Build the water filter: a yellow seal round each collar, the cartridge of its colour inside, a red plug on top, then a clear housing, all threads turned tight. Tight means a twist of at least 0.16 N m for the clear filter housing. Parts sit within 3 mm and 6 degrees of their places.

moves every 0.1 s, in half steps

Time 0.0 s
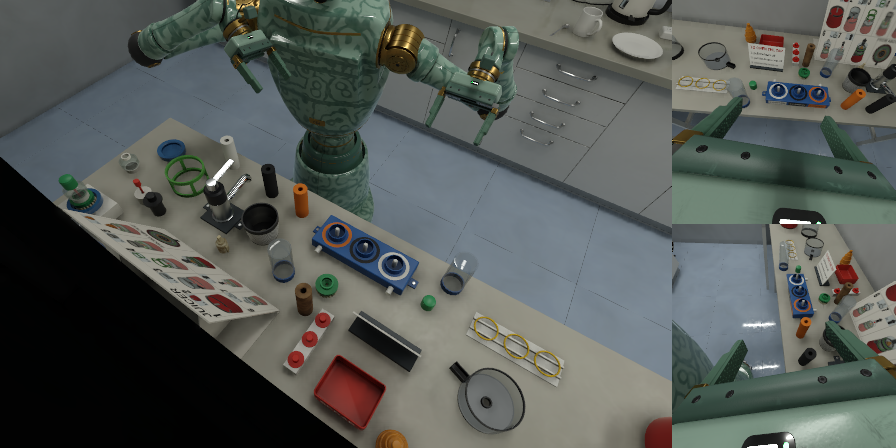C556 R463648460561558446450475417110e369650502 L568648415457561433421510561110e619675481

hold
R500492500e500490504 L500492502
R500478504e500474512 L500478504e506474512
R502460506498500500500e502458518 L502460504498500500500e510454518
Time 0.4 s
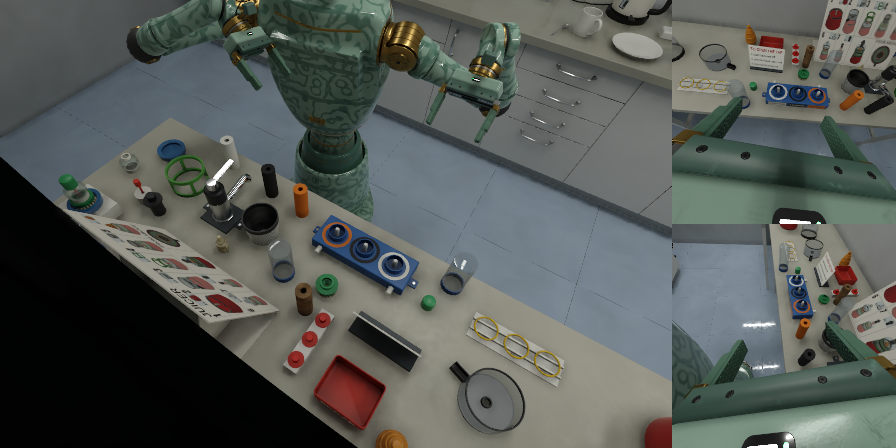C556 R463644460561558446450475417110e369648503 L568645416457561433421510560110e619673482

R502450506e504450518 L502450506e512442516
R500448502e504450514 L500446502e510440508
R498454498e506456514 L500452498e508446506
R500460498e504462514 L500460498e506450510
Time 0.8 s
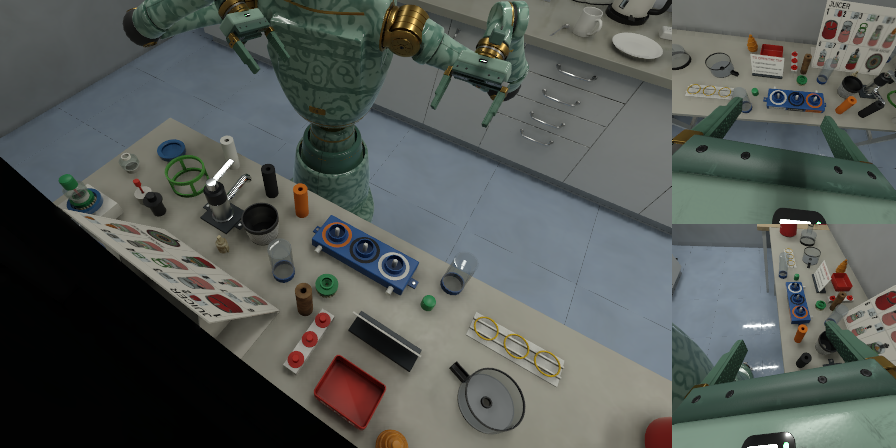C556 R464635460561558445450474417110e370637506 L568635416457560433421511560110e622660484

R500470500e504468516 L500472500e504460514
R498486498e502482514 L498486498502500500500e502476510
R498498498502500500500 L498498498
hold
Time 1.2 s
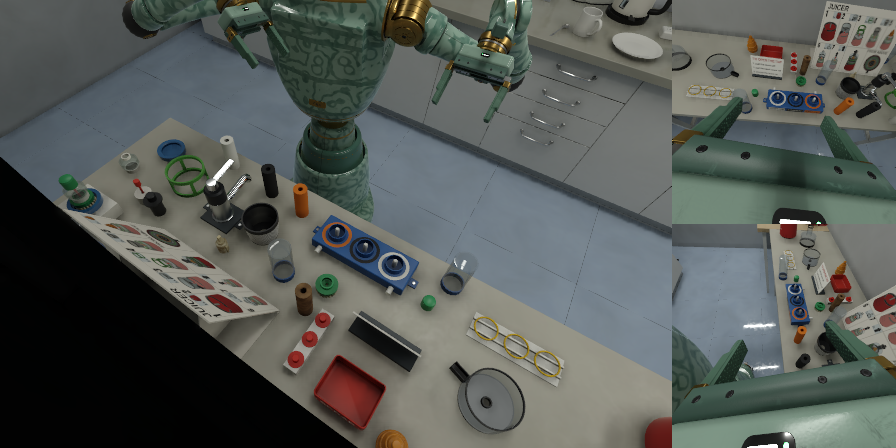C556 R463631460561558446450475417110e370633509 L568632416457561434421510561110e622654486

R500500500
hold
hold
B501503499
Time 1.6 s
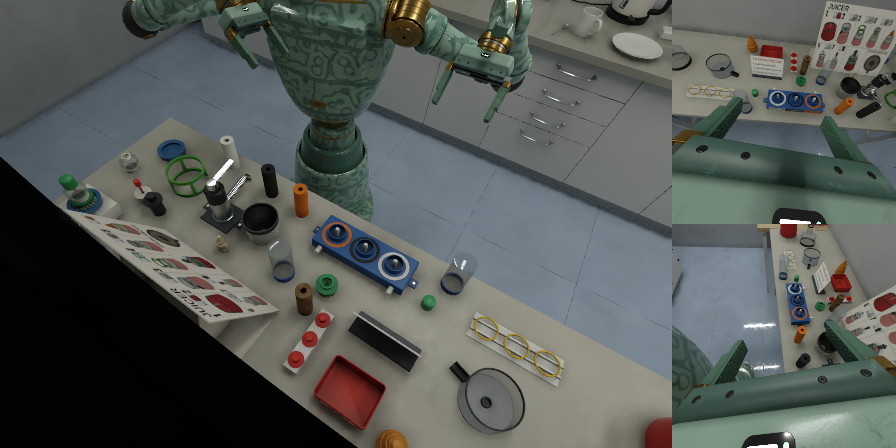C556 R463631460561558446450475417110e370633509 L568632416457561434421510561110e622654486

B502510497
B503517495
B504525494
B506532492
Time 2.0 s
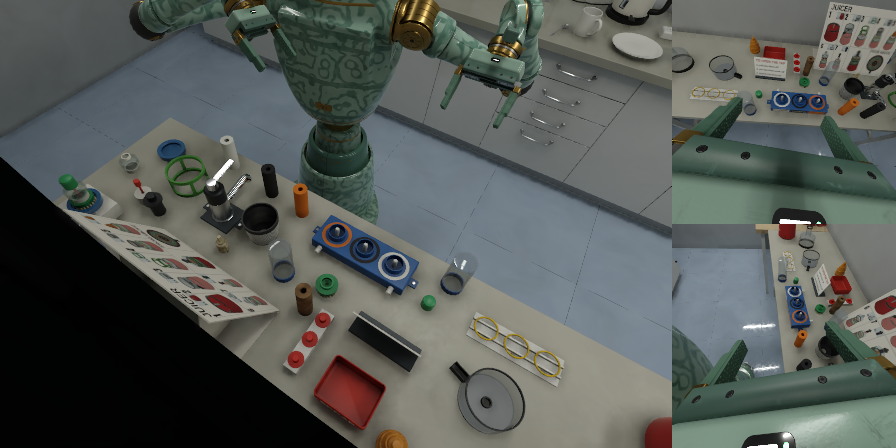C556 R469631456560558445449475418110e376633507 L573632410456561434422510562110e627654481

B507538490
B508543488
B509549487
B510553486
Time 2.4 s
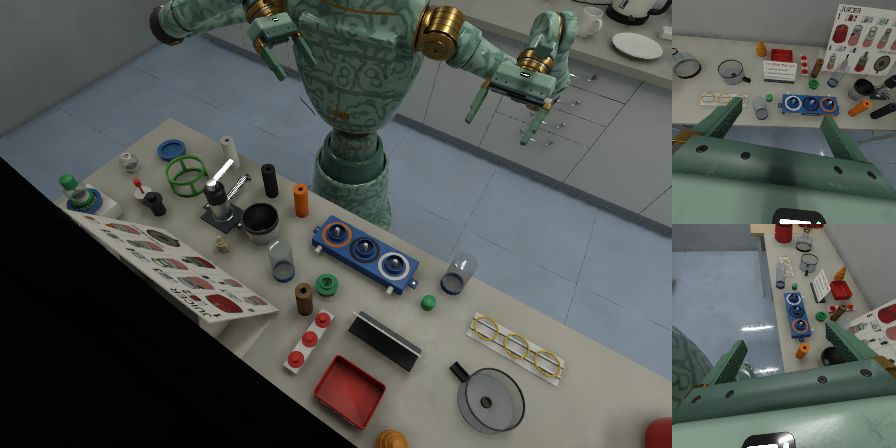C556 R481631449558558443446475419110e390633502 L583632399454561436424510564110e641654467

B511557485
B511560484
B512562483
B512562483
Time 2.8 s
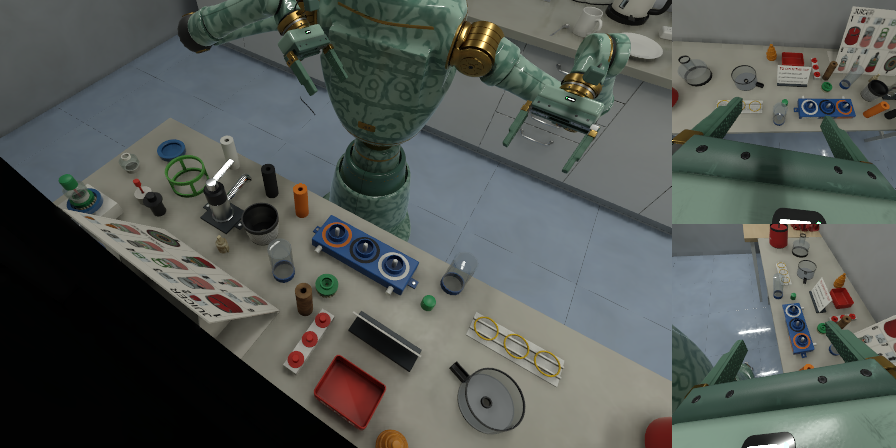C556 R501631434555558440442475422110e410633493 L600632379450561438428510568110e659654447

B512562483
B512562484
B511560484
B511557485
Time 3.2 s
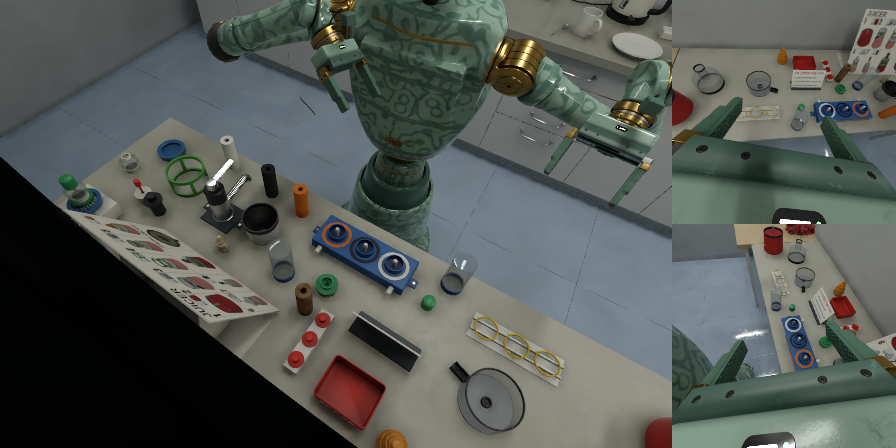C556 R516631422552558438439475425110e431633484 L613632362448561440431510571110e677654425

B510553486
B509550487
B508544488
B508539489
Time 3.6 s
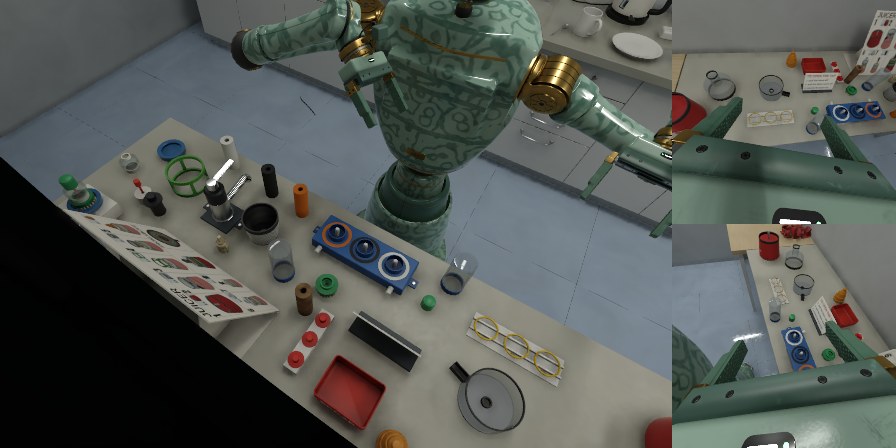C556 R530631410550558436436475427110e447633475 L625632347445561443433510574110e691654406

B506532491
B505525493
B503518496
B502511497
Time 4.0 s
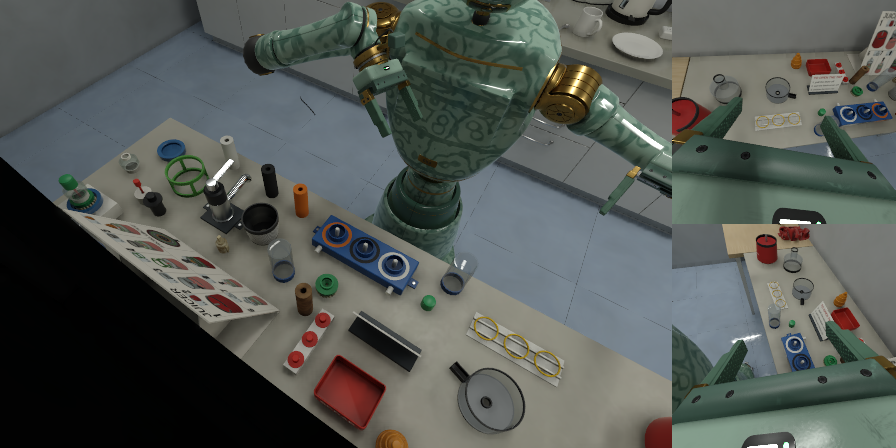C556 R537631403548558435434475429110e455633470 L631632338444561444435510575110e697654396

hold
hold
hold
hold
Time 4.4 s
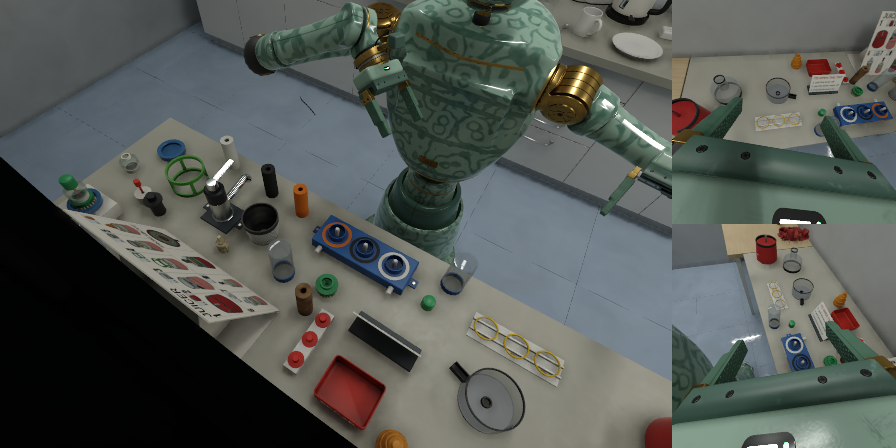C556 R537631403548558435434475429110e456633470 L630632337444561444435510576110e698654395

hold
R491510474490504490467 L473522473494502504460
R479518449479506479460 L442546444486504510460
R468520433473508469460 L424566426481504521460
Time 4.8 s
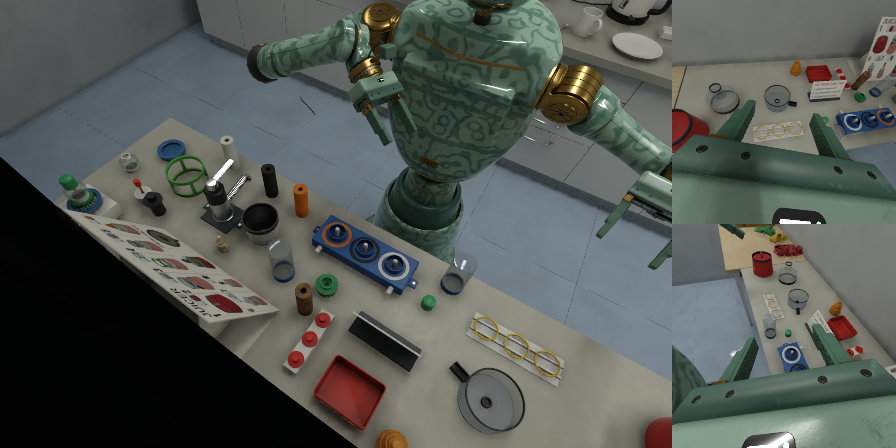C556 R534634396552547428430475433068e456640472 L623638330440555441436512576068e697657395

R464514429473508463483 L420570426477502529460
R460512435473508459500 L422568440473500537460
R454512441473508457500 L429560458473500545476e423624536
R447514451473506457500 L437548482475502547500
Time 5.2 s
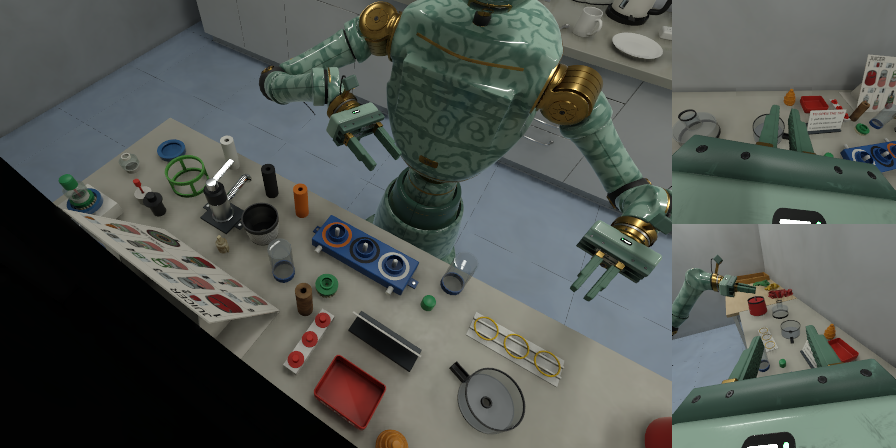C556 R527636383557520420421485440060e460660479 L608651319430530435434509575014e686677399

R445516461473506457500 L446536501475504547500
R441516474473504457500 L455522521477508549500
R439518482473504455500 L463514535481510549500
R436516486475506455500 L471508545483512548500
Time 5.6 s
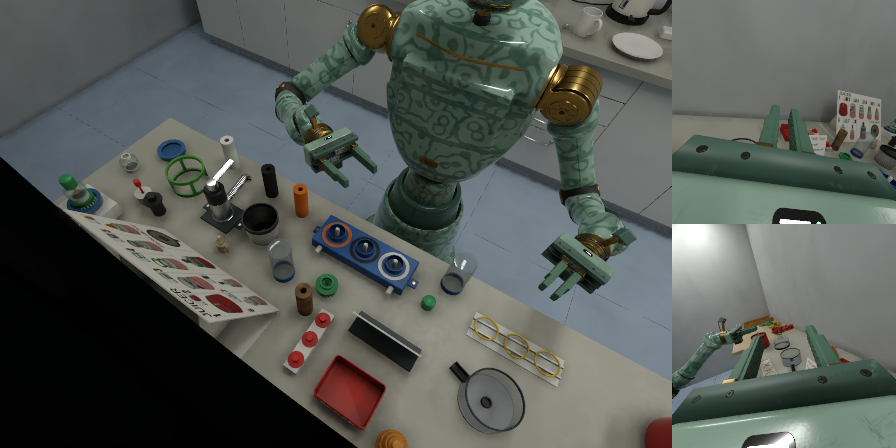C556 R513641376554482417416502445060e469676486 L597657324422489438438496579014e670695413

R434512492475508455500 L479500551485512548500
R434502498477510455500 L491492554489512550500
R432496498479514455500 L501484554491510550500
R426488496483518454500 L513478548493508552500
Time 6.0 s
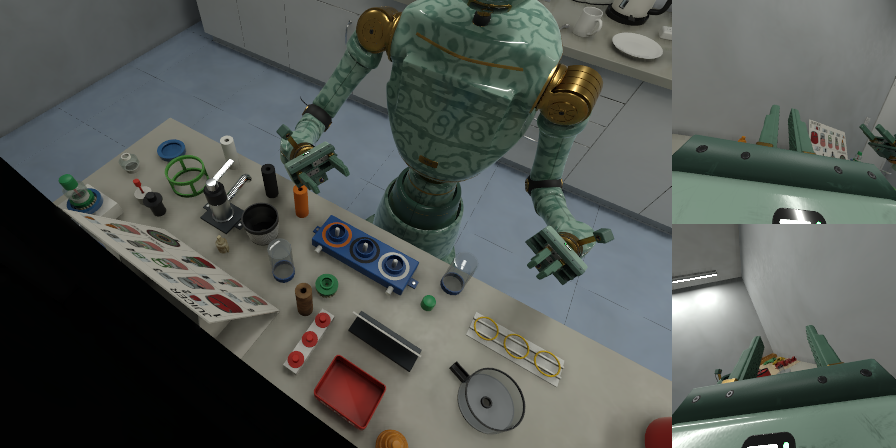C556 R497642375535455418415522452060e488694485 L595655334428457445448481583014e654704429

R424484492489522454500 L523474537499506552500
R422482488493526456500 L537474519505502550500
R420482488497528458500 L546474503513498548500
R416486486503530460500 L554480485521492545500e463500519
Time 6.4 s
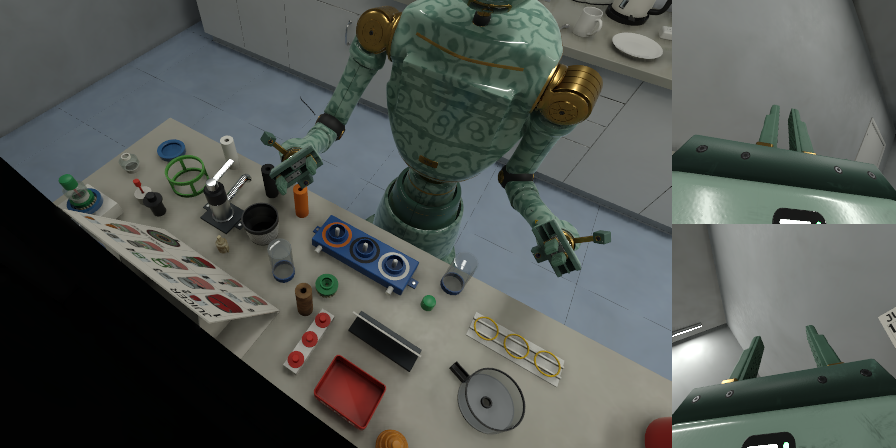C556 R480639373503446416418547467060e499699480 L603650337448438441459458581014e637706438

R416490484509530462500 L557484470527490543500e488498510
R418494486513530464500 L557494458531488537500e504500500
R420500490517530466500e393436525 L555502452535486533500e518500494
R422510494525530469500e395424521 L551512447541488531500e550498485
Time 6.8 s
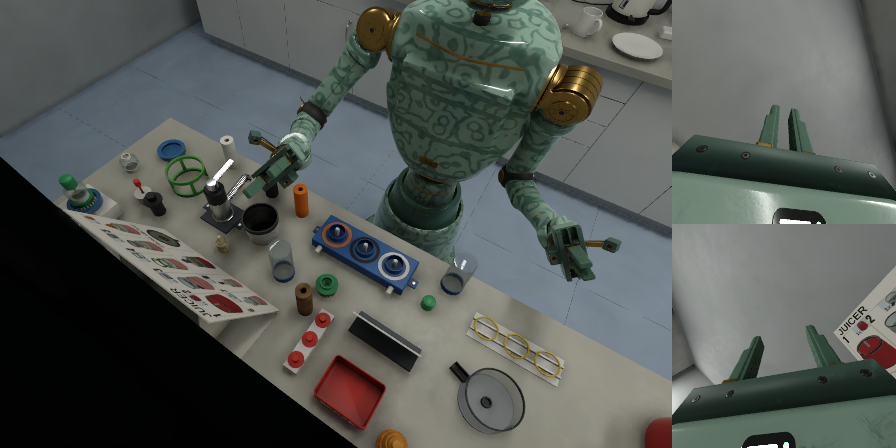C556 R462640370471459414429569491060e485691483 L615650328470444423467430564014e637706438

R428516496533526473500e412424512 L545516447543490527500
R438522500539522479500 L539522449545490523500
R448524503544518485500 L529530451547492521500
R456524509548512491500 L515536458550496517500
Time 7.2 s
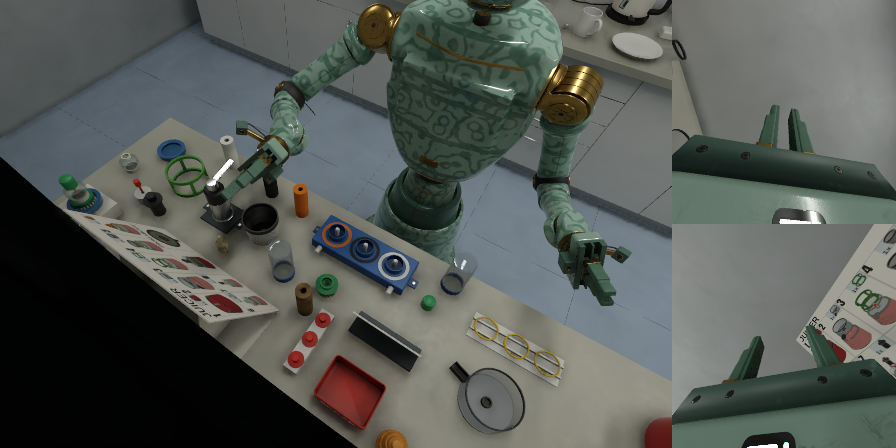C556 R449645370454490412439576523060e468675485 L623656317483469406478409535014e659702430

R462524515550506493500 L505540462552500513500
R469524521550502497500 L497544468552502507500
R473524525550498499500 L493546474552504503500
R475524529550494501500 L488546482552506497500e536462435
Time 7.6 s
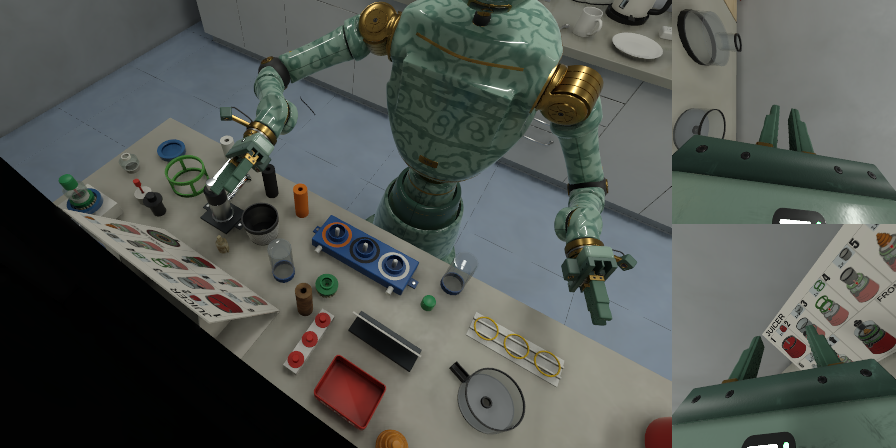C556 R442651375453523415440563550060e459659489 L622666311483505402482402498014e675693416

R477522535550492501500 L484548488552508493500e526464435
R475524541550492499500 L480552497552510487500e524460437
R473526545550492497500 L480554503550512485500e522456439
R473526549550492495500 L480556513548514485500
